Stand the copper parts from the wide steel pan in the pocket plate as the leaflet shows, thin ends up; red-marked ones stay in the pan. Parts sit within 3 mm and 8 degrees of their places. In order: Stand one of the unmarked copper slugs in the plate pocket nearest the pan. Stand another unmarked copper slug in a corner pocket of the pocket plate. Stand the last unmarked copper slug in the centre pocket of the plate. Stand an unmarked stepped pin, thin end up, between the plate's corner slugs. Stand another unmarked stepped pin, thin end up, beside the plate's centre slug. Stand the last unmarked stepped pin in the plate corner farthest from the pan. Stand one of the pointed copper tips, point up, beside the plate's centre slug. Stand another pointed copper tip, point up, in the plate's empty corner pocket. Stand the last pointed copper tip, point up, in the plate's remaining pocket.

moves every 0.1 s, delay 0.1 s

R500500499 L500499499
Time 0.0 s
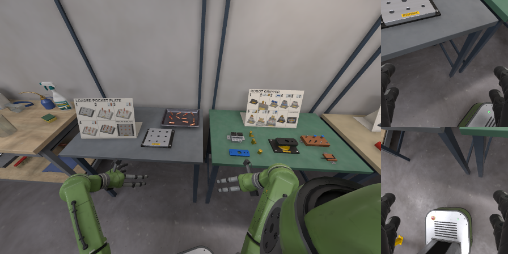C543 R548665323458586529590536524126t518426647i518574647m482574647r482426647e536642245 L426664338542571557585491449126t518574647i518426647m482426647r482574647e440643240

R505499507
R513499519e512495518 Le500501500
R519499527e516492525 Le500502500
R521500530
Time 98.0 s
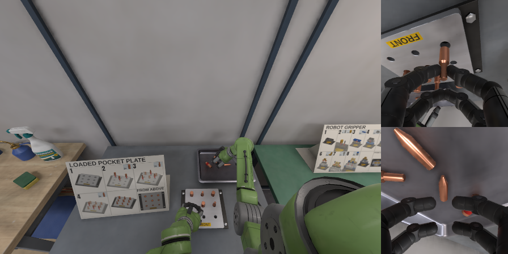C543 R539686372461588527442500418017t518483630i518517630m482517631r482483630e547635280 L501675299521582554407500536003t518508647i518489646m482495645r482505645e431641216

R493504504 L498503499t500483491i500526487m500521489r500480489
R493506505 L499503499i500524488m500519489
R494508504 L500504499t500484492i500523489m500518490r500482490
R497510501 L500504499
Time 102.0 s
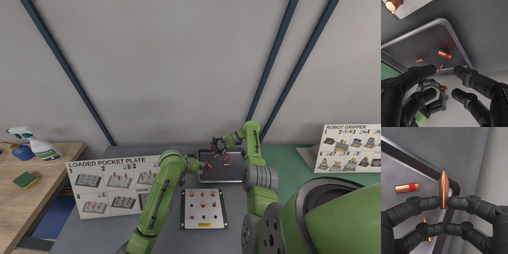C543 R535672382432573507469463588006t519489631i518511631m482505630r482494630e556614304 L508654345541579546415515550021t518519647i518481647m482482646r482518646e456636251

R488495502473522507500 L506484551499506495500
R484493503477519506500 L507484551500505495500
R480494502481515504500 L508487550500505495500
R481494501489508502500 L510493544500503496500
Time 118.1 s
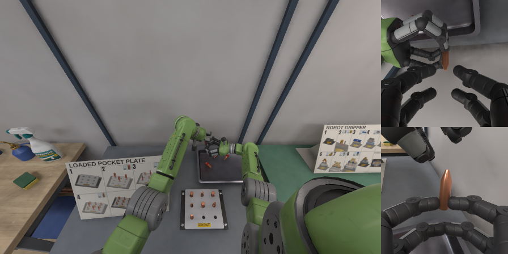C543 R522669385410526534533491594006t519488630i518511629m482506629r482494629e556625295 L518647384540579546410526534022t518519647i518481646m482481647r482518646e466614283

L501503501
L503507504499501500500
L505511507498501500500
L506513508498501501500
L505513506
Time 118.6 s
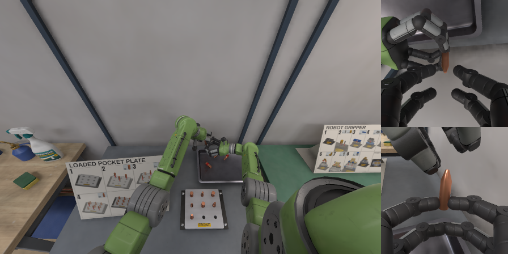C543 R522669385410526534533491594006t519488630i518511629m482506629r482494629e556625295 L519650386541580544410527535022t518519647i518481646m482481647r482518646e467613286

L504509504500500500500t500497500i500502500m500503500r500499500
L502506501t500495500i500504500m500505500r500496500
R499498498 L502503500t500495500i500504500
Lt500495500i500504500m500505500r500496500
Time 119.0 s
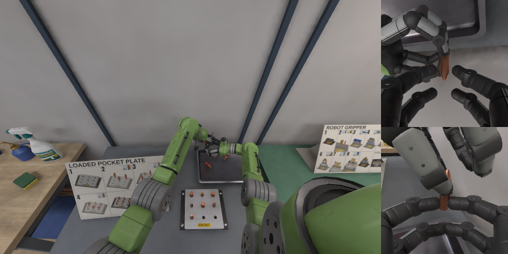C543 R522669385410526534533491594006t519488630i518511629m482506629r482494629e555625295 L521655388540581543410526535018t518516647i518482646m482483647r482517646e469612288

Lt501495500i500504500m500505500r500496500
Lt501495500i500504500m500505500r500496500
L499499499t500500499i500499500m500505500r500496501
Lm500505500r500496500
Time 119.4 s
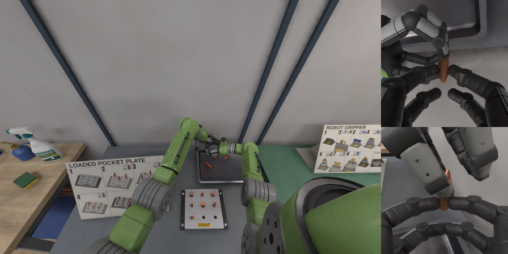C543 R522669385410526534533491594006t519488630i518511629m482506629r482494629e556625295 L522656388540581543410526535009t519511647i518486647m482489647r482512646e469612289

Lm500505500r500495500
Lm500504500r500495500
Lm500501500r500498500
Lt500495498i500508497m500508496r500493496
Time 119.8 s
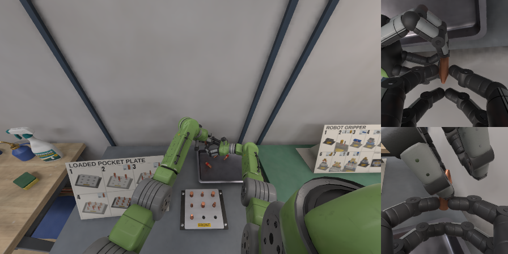C543 R522669385410526534533491594006t519488630i518511629m482506629r482494629e556625295 L522656388540581543410526535012t518512646i518485646m482494647r482508647e469612289

Lt500490496i500516494m500516492r500486492
Ri500489495m500490494r500510494 Lt500487495i500520492m500520489r500481490
Rt500501503i500496503m500497503r500503503 Lt500487494i500518492
Rt500481516i500518517m500520517r500479517
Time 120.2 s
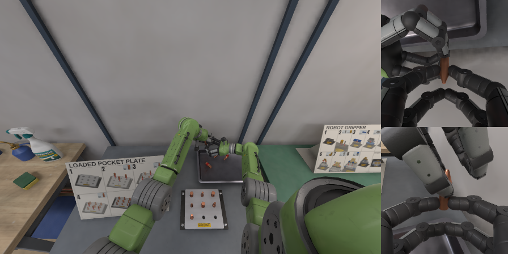C543 R522669385410526534533491594007t519488630i518511630m482506630r482494630e556625295 L522656388540581543410526535007t518511646i518488646m482496646r482506646e469612289

Rt500456519i500546519m500548521r500452521
Rt500446512i500559511m500560512r500439512
Rt500461502m500546501r500455501
Rt500481497i500523496m500525495r500474495
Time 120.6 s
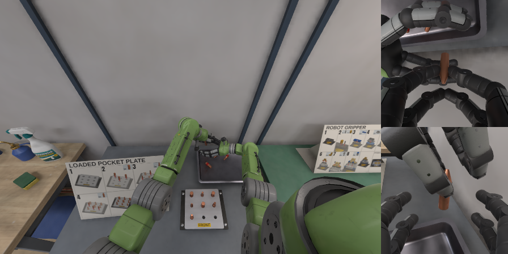C543 R522669385410526534533491594105t519439650i518560650m482556651r482443651e556625295 L522656388540581543410526535007t518511646i518488646m482496646r482506646e469612289

Rt500491498m500512497 Lm500518490r500483491
Rt500495498 Lm500517490r500484491
Rt500497499
Rt500505500i500498500m500497500r500502500
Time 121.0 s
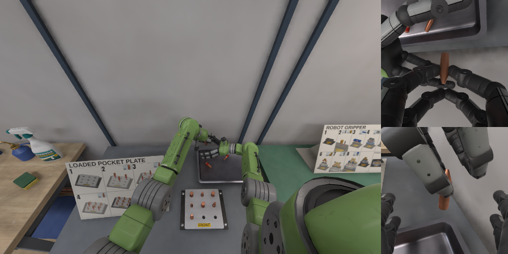C543 R522669385410526534533491594126t519426647i518574647m482574647r482427647e556625295 L522656388540581543410526535007t518511646i518488646m482496646r482506645e469612289

Rt500512500i500492500m500491500r500508500
R500499498t500512500i500488500m500489500r500512500 Lr500483491
Rt500509499i500489499m500490499r500511499
Rt500506499i500490499m500490499r500511499 Lm500518490
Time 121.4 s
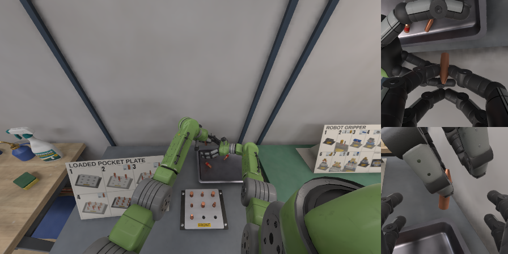C543 R522669385410526534533491594109t519438647i518563647m482564647r482437647e556625295 L522656388540581543410526535007t518511646i518488646m482496646r482506645e469612289

Rt500505500i500489500m500489500r500511500
R501498498t500505500i500488500m500488500r500512500 L498498499
R507496496t500506500i500487500m500488500r500513500 L494498501
R515494494t500507500i500488500m500488500r500512500 L488498500
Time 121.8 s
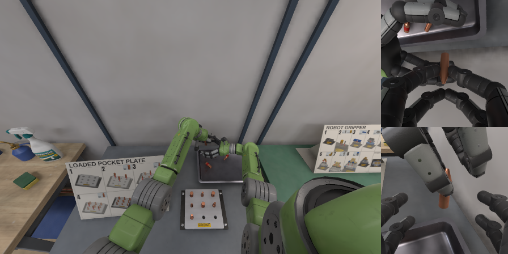C543 R522669385410526534533491594089t519445647i518550647m482550647r482451647e556625295 L521655389540581543410526535007t518511646i518488646m482496646r482506645e469612289

R526492492t500508500i500488500m500488500r500512500 L484499488
R535490491t500509500i500488500m500488500r500512500 L484500473501500501500
R541488493t500509500i500488500m500488500r500512500 L492502457501501502500
R541487495t500509500i500488500m500488500r500512500 L502503447502502503500
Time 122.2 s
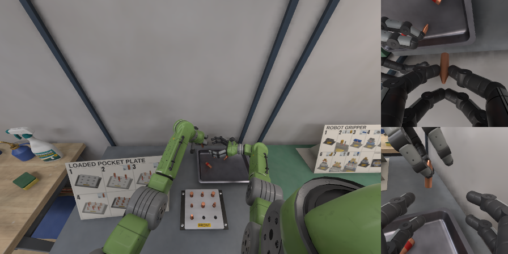C543 R535666382410526534533491594064t519455646i518535647m482536647r482465647e560623294 L516656382540581544410525535007t518511646i518488646m482496646r482506645e466616284

R537489497t500510500i500488500m500488500r500512500e519498508 L508505443502502504500e498513475
R530491498t500512500i500489500m500488500r500510500 L510506443502502504500
R522494499t500512500i500495500m500495500r500505500 L510506443503502504500
R513495500t500512500i500496500m500495500r500503500 L510507443503502504500
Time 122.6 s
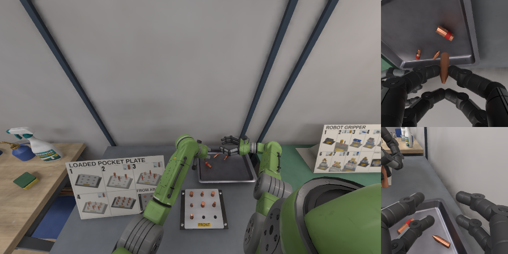C543 R549662382410526534533491594037t519469647i518522647m482522647r482479647e567622297 L518657360536581546409519538007t518511646i518488646m482496646r482506645e463625266

R506498499t500502500r500502500 L510505443502502505500
Rt500503499i500491498m500491498r500509498 L509505443502502505500
Rt500502500i500499500m500499500r500501500 L509505443502503504500
Rt500504500 L510506443502503504500
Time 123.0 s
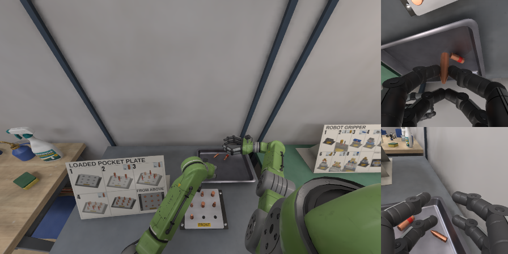C543 R552662382410526534533491594024t519476646i518516646m482516646r482484646e570620299 L522660338532581549409512541007t518511646i518488646m482496646r482506645e460630248

Rt500504501 L510507443502502505500
Rt500502499i500497499m500497499r500502499 L510507443502502505500
Rt500502500i500501500m500501500r500499500 L510509443502502505500
L509511445502502504500
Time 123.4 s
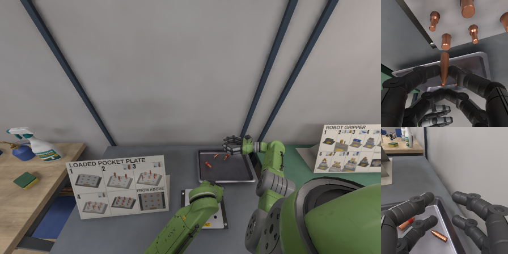C543 R552662382410526534533491594021t519480646i518517646m482517646r482483646e570620299 L526662315529581550410504544007t518511646i518488646m482496646r482506645e453633235

L507519455
L505526467500501501500
L503528482
L501524492
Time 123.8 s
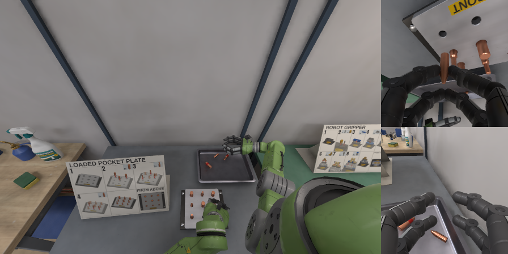C543 R552661382410526534533491594022t519481646i518519646m482519646r482481646e570620299 L529671299527582551411500545007t518511646i518488646m482496646r482506645e447634229

L500518497
L499511498
L499505499
R499498498
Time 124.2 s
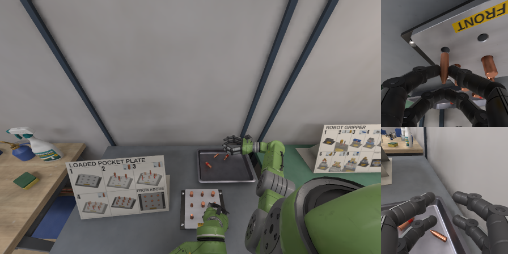C543 R552662382410526534533491594022t519481646i518519646m482519647r482481646e570620299 L529678298527582551411501546007t518511646i518488646m482496646r482506645e445636228

hold
hold
L499501499
L498503499499500499500
L498504499
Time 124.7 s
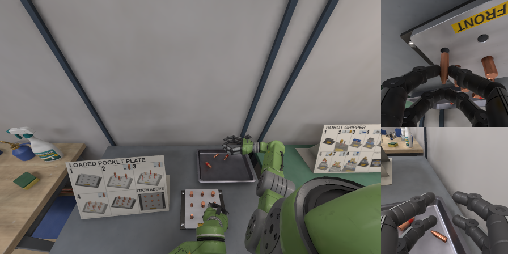C543 R552661382410526534533491594022t519481646i518519646m482519647r482481646e570620299 L529678298527582551411501546007t518511646i518488646m482496646r482506645e445636228

L499503499
L500503499
L500504498
L499505498
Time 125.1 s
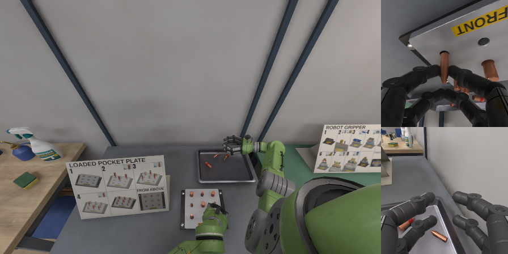C543 R552661382410526534533491594022t519481646i518519646m482519647r482481646e570620299 L529680298527582550411502546007t518511646i518488646m482496646r482506645e445636228

L499504499
L499504499
L499504499
L499504499
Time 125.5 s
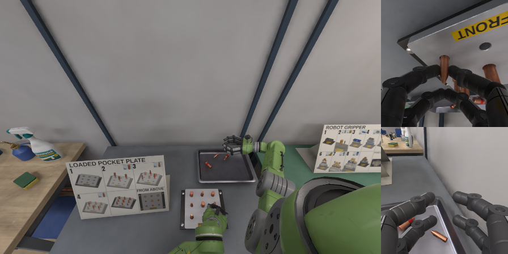C543 R552661382410526534533491594022t519481646i518519646m482519647r482481646e570620299 L529682298527582550411502546007t518511646i518488646m482496646r482506645e445637228

L499503499
hold
hold
hold
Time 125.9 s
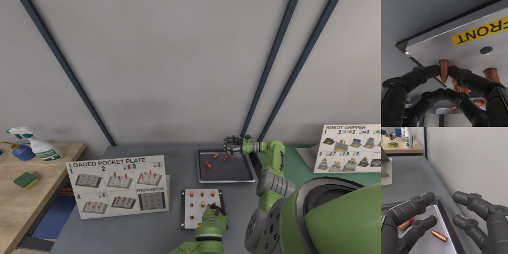C543 R552661382410526534533491594022t519481646i518519646m482519647r482481646e569620299 L529683298527582550411502546007t518510646i518488646m482496646r482506645e445637228

R496503498503501496500t500501500i500499500m500498500r500501500 Lt500493497i500509497m500510496r500491496
R494508498506503491500t500506498i500492497m500492497r500508497 L500500499t500501500i500501500m500501500r500499500
R492510497510504482500t500501500i500498500m500498500r500502500 Li500499500m500499500r500501500
R492508497514505474500t500505499i500492498m500492498r500508498 L499500498t500502500i500499500m500499500r500501500
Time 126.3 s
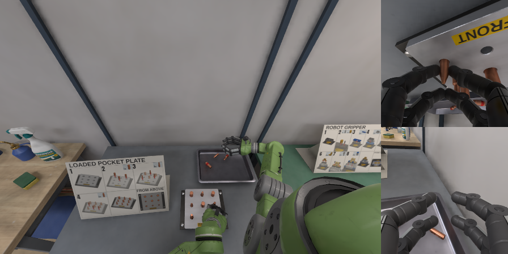C543 R550664382413532538534483593015t519484646i518515645m482515645r482485645e567622296 L529683298527582550411502546009t518512646i518487646m482495646r482507646e445637228

R493505496516505469500t500499501i500502502m500503502r500498502 Li500498499m500498499r500502499
R493503497516504468500m500503501 Lt500502500i500497500m500498500r500502500
R494502497514502467500 Lt500506500i500494500m500490500r500508500
R493503498512501467500 Lm500489501r500509501
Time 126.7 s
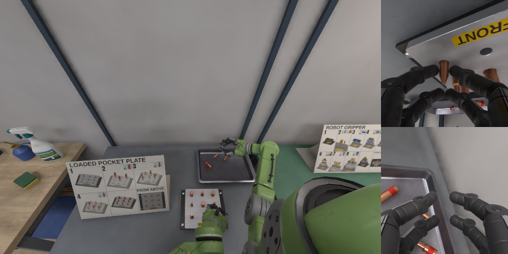C543 R549667382435556552524451583015t519484646i518515647m482516646r482485647e556628282 L529683298527582550411502546014t518514646i518484646m482492646r482510646e445637228

R493503498509500466500i500501500r500499500 L500495500t500503501i500498501
R492504497508499465500 L499489499
R491503497506498465500 L498480499m500498500
R490504497503497465500 L495475501501501500500r500501500
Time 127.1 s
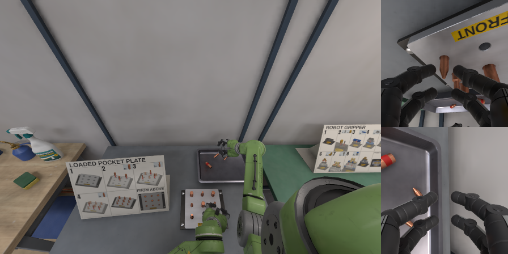C543 R547669382467573560495435576017t519483646i518517647m482517647r482484647e547631271 L529681298528582550411502546022t518518647i518481647m482482647r482518646e445637228

R489503498501497464500 L485473506500503500500
R489505499499497464500 L473475511500506501500
R489506499497496464500 L465481515500509501500
R489507500495496465500 L462488517501511501500
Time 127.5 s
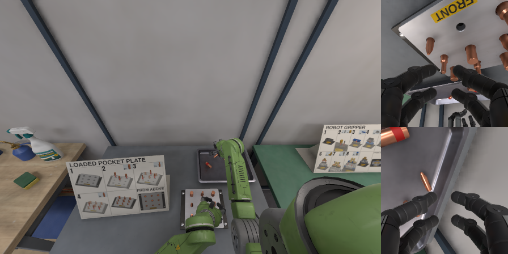C543 R544671382503580559460447575017t519483646i518517647m482517647r482484647e542633268 L521670302530582549414501551021t518518647i518481647m482482647r482518646e443634227

R488508500492496465500 L461492518501511501500
R488509500490497466500 L461493517501510501500
R489512500489497469500 L465494515501509501500
R491516500490498474500 L470495512501506500500
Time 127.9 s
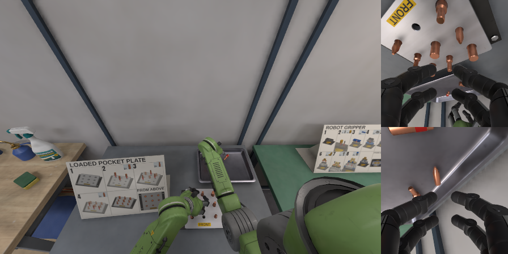C543 R540675382539577551437481576017t519483646i518517647m482517647r482483647e537633274 L506667309537582544423501564021t518518647i518481647m482482647r482518646e440633220

R495515500493499484500 L479496509501503500500
R498512499 L486497506
R500507498 L493498502
L498499499500500501500
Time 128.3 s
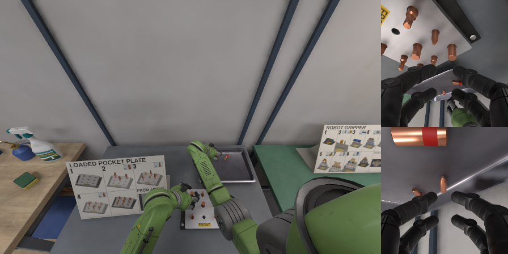C543 R539681381553572545434500576017t519483646i518517647m482517647r482483647e533632281 L498666313539581543426500567021t518518647i518481647m482482647r482518646e442633218

hold
hold
hold
hold
L500500500
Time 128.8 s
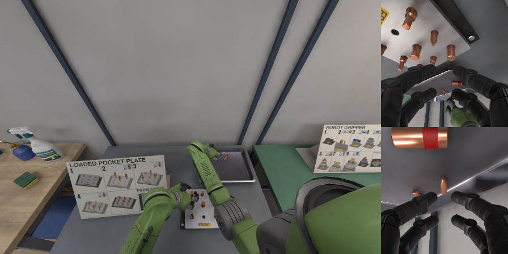C543 R538681382552572545434500576017t519483646i518517647m482517647r482483647e533633281 L498666313538582543426500567021t518518647i518481647m482482647r482518646e442633218

R501499500 L501501500
hold
hold
L500499499
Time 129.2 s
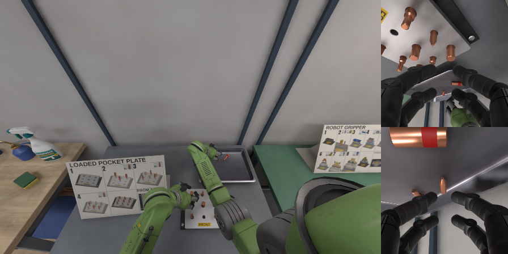C543 R539681382552572545434500576017t519483646i518517647m482517647r482483647e533633281 L498666313538582543426500567021t518518647i518481647m482482647r482518646e442633218

hold
R502500500
R505502502
R508505505500500499500
R510508506
R509511505
